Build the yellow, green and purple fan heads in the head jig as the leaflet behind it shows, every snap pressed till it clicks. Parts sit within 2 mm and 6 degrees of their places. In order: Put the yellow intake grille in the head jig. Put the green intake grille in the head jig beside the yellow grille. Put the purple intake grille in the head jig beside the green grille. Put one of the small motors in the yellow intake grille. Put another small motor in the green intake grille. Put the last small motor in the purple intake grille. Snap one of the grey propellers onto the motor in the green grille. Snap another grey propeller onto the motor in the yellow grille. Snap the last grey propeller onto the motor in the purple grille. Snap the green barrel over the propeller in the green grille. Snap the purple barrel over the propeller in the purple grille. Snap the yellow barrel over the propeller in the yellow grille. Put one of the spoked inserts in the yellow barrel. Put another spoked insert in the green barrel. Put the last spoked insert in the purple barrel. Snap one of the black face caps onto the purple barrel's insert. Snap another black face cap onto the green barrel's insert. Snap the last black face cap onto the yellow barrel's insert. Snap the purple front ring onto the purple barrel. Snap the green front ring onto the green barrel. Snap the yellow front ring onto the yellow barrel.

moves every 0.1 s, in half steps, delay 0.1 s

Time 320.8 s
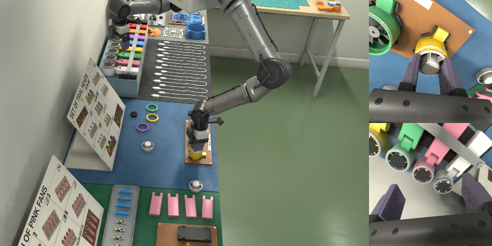C539 R441730674495600506568507427094e502691727 L537775553500600500532500405033e592670540

L500462460500510500500
L499472422500514500500
L499486398500516500500
L500496388500518500500
L500504388500518500500
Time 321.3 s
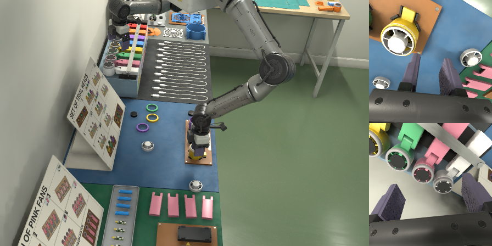C539 R441730674495600505568507427094e502691727 L537768535500600500521500402033e592662531

L500508388500516500500
L500524404500516500500
L500548431500516500500
L499556462500516500500
L498546485500514500500
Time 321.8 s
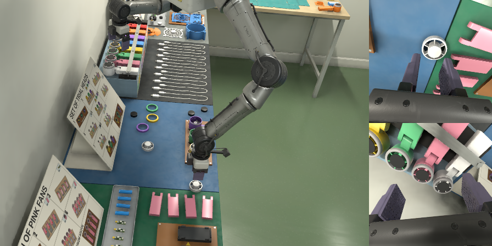C539 R441730674495600506568507427094e502691727 L537776511500600500505500400033e584663527

L501528496500510500500
L501512501
hold
hold
L500500500
L500504500
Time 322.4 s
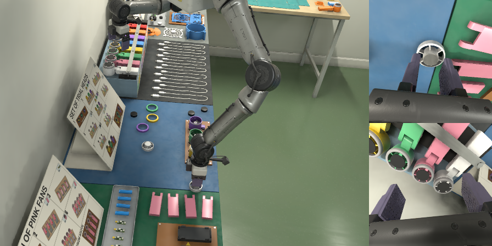C539 R441730674495600506568507427094e502691727 L537781510500600501499501400033e580668528

L500512500
L500516500
L500516500
L500516500
L500514500
